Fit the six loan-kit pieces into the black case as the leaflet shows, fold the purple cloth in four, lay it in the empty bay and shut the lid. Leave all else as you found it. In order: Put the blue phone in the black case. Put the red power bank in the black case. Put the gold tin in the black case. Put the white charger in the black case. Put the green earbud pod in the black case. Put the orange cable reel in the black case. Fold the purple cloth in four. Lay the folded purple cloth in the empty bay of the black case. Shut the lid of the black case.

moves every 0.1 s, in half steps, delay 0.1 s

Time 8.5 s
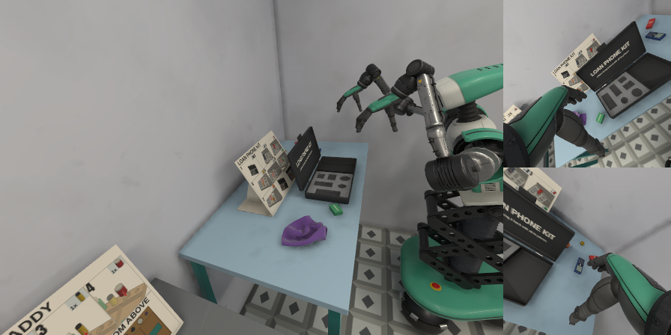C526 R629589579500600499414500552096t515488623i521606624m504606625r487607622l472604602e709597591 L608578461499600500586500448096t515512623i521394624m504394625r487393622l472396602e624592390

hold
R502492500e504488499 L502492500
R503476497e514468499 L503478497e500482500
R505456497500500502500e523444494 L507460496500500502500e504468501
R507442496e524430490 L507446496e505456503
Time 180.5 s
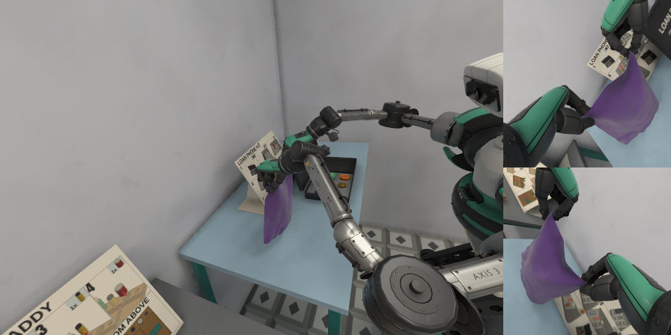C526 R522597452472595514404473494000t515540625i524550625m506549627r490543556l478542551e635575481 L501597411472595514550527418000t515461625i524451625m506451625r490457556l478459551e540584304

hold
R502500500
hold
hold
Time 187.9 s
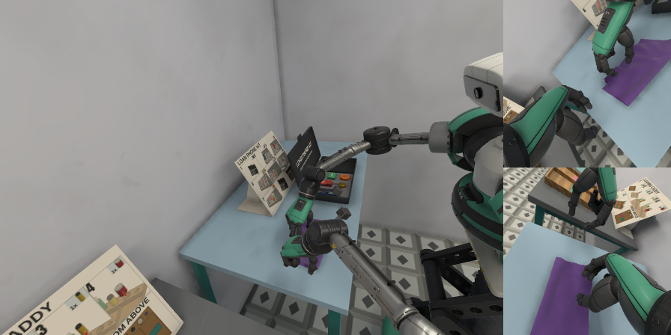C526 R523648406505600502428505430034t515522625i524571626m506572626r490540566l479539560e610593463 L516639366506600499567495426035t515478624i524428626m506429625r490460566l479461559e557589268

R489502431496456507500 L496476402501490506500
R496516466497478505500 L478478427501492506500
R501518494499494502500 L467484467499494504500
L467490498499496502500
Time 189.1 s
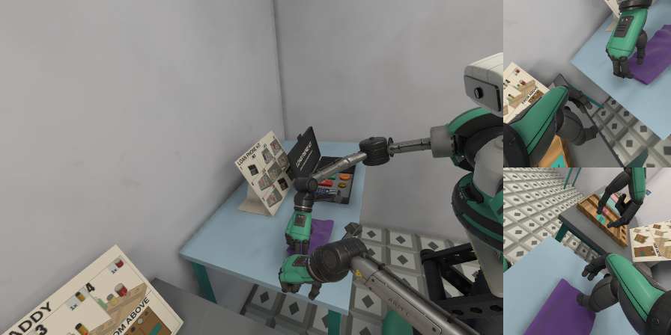C526 R521650391500600500454500411034t515522625i524572626m506572626r490540566l479539560e603598452 L511633346500600500573500432035t515478624i524428626m506429625r490460566l479461559e570581255

R486522510500508500500
R483540514500510500500
R483552514500510500500e498514490
R488552509
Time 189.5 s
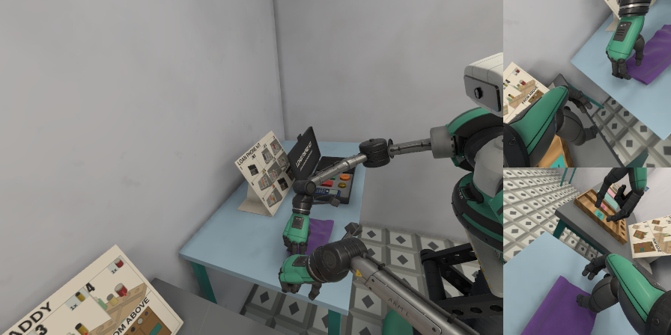C526 R518654392500600500451500413038t515521625i524573626m506573626r490540566l479539560e602599450 L511633346500600500573500432035t515478624i524428626m506429625r490460566l479461559e570581255

R495540503500504502500
R500524500
hold
hold
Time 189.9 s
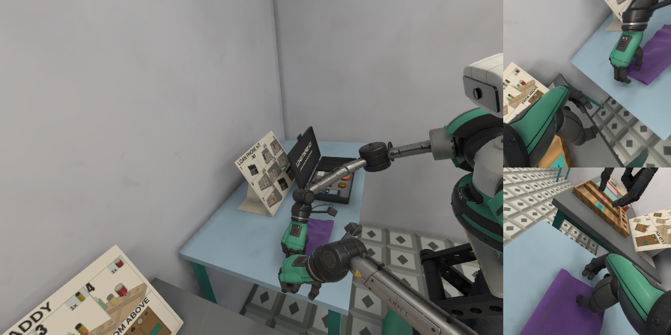C526 R517662394500600500448500415038t515520624i524573626m506573626r490540566l479539560e602602449 L511633346500600500573500432035t515478624i524428626m506429625r490460566l479461559e570581255

hold
Rt501502500i500497500m500498500
R500504500t501505500i500494500m500494500
Ri500494500
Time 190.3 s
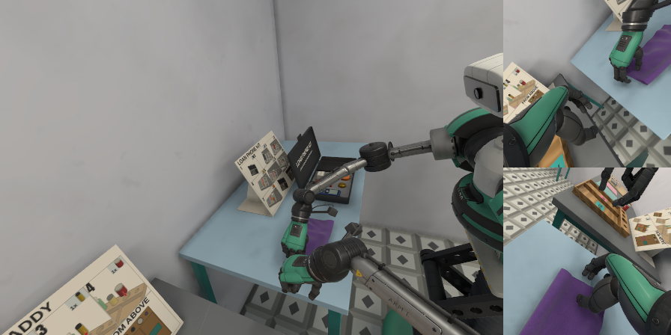C526 R517662394500600500448500415037t515521624i524573626m506573626r490540566l479539560e602602449 L511633346500600500573500432035t515478624i524428626m506429625r490460566l479461559e570581255

R500504500t500505500i500493500m500494500
Rt500505500i500493500m500494500
Rt500505500i499493500m500494500
Rt500506500i499493500m500494500
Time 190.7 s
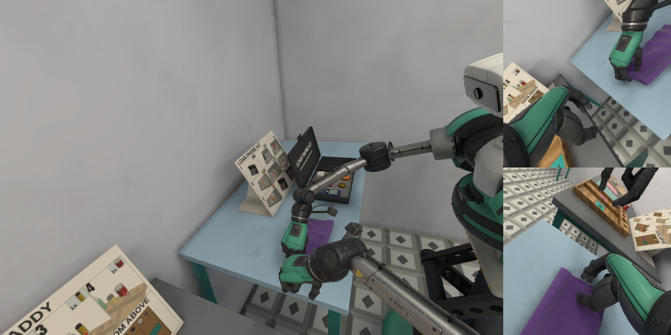C526 R517662394500600500448500415026t515524625i524564626m506565626r490540566l479539560e602602449 L511633346500600500573500432035t515478624i524428626m506429625r490460566l479461559e570581255

Rt500506500i500493500m500494500
Rt500507500i500493500m500494500
Rt500507499i500493499m500494499
Rt500508499i500493499m500494499
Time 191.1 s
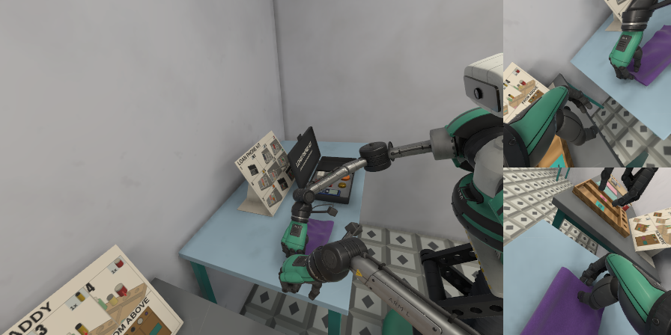C526 R517662394500600500448500415014t515528625i524556626m506558626r490540566l479539560e602602449 L511633346500600500573500432035t515478624i524428626m506429625r490460566l479461559e570581255

Rt501507500i500494499m500495500
Rt501506500i500495499m500495500
Rt501507500m500495500
Rt501505499i499499500m500499500
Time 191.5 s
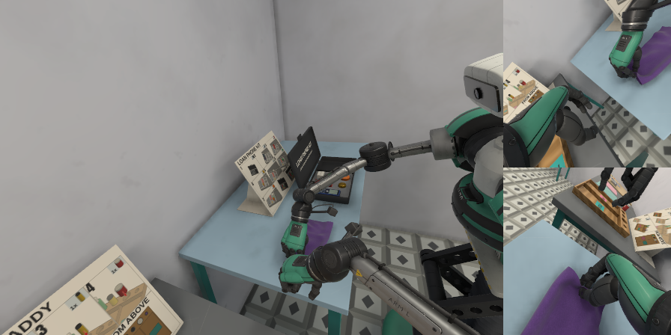C526 R517662394500600500448500415002t515533625i524549625m506551626r490540566l479539560e602602449 L511633346500600500573500432035t515478624i524428626m506429625r490460566l479461559e570581255

R500502500t501510497i498496498m500497498r500500499l500500499
R500490500t501515496i498494498m500494497r500500497l501500497
R500478500t502517495i498494498m499493497
R500470500m499494497r500500497l501501497
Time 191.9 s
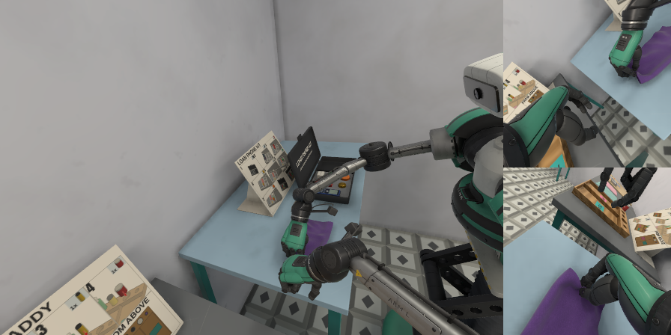C526 R517661394500600500448500415000t514535625i524547625m507549625r490540564l479539558e602602449 L511633346500600500573500432035t515478624i524428626m506429625r490460566l479461559e570581255

R502472500r500500497l501500497
R502484500r500500497l500500498
Rr500500497l500500498
Rr500501497l500500498
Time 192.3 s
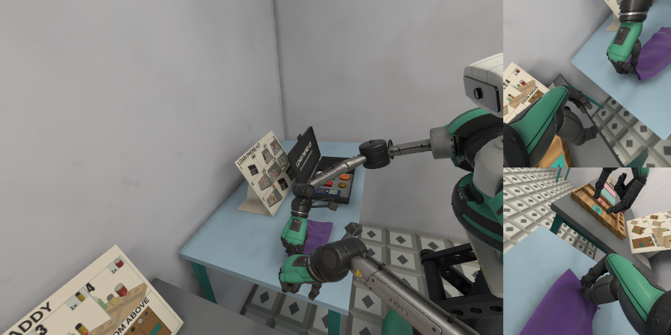C526 R517656394500600500448500415000t514535625i523547625m506549625r490540561l479539555e602600450 L511633346500600500573500432035t515478624i524428626m506429625r490460566l479461559e570581255

Rl500501498
Rr500501498l500501498
hold
R500498500r500501498l500501499
hold
Rr499501499l500501499
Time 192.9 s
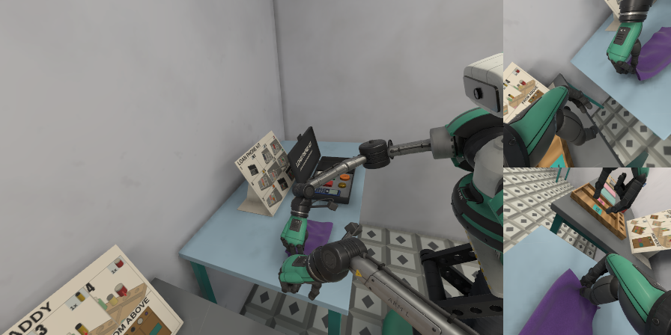C526 R517656394500600500448500415000t514535625i523547625m506549625r490541557l478541551e602600450 L511633346500600500573500432035t515478624i524428626m506429625r490460566l479461559e570581255

Rr499502499
R503488505
R508474515
R518458531498500500500
R527450545495500503500
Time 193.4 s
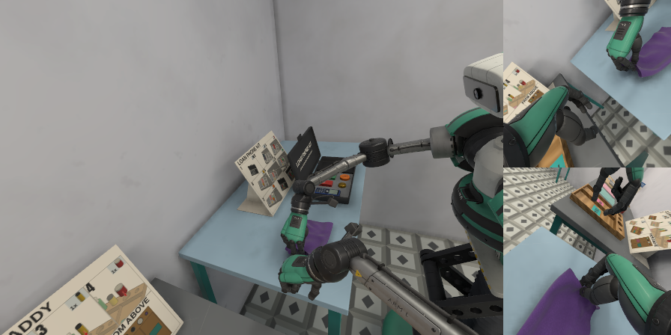C526 R517653396500600500448500415000t514535625i523547625m506549625r490543556l478541551e603599452 L511633346500600500573500432035t515478624i524428626m506429625r490460566l479461559e570581255

R538452561487500507500e551492566
R544462570483500508500e567502570
R548476577480500511500e576514568
R551490580478500512500e583524560
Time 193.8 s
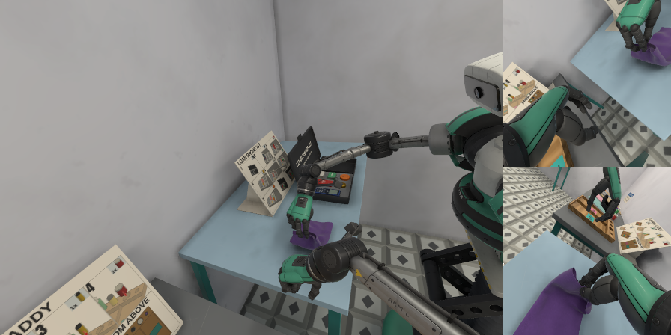C526 R525644408494599491448490415000t514535625i523547625m506549625r490543556l478541551e613597464 L511633346500600500573500432035t515478624i524428626m506429625r490460566l479461559e570581255

R551508580478500512500
R548524577480500511500
R544540570480500509500
R538546563482500509500
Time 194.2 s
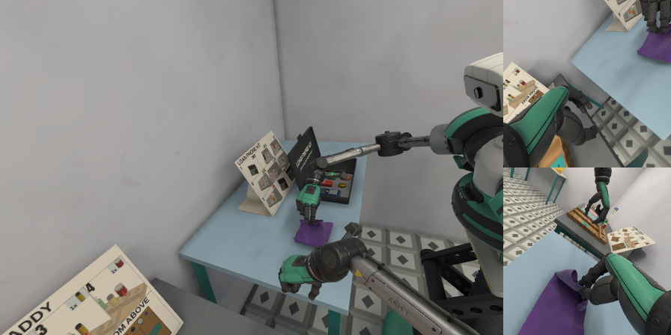C526 R534646423485596477449473418000t514535625i523547625m506549625r490543556l478541551e630603475 L511633346500600500573500432035t515478624i524428626m506429625r490460566l479461559e570581255

R533548552483500508500
R527548541485500508500
R520542530489500507500
R514536523491500504500e516516498
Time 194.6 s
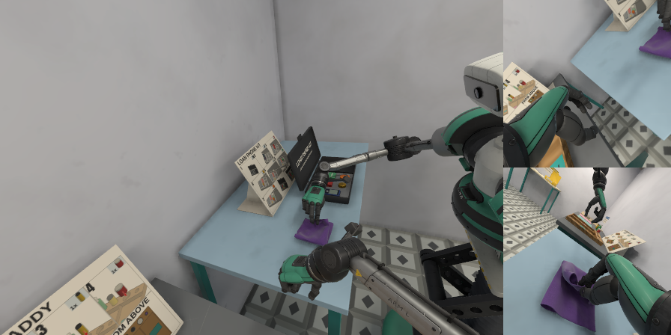C526 R540655433479592467451461422000t514535625i523547625m506549625r490543556l478541551e641611476 L511633346500600500573500432035t515478624i524428626m506429625r490460566l479461559e570581255

R509520512
R503510505
hold
hold
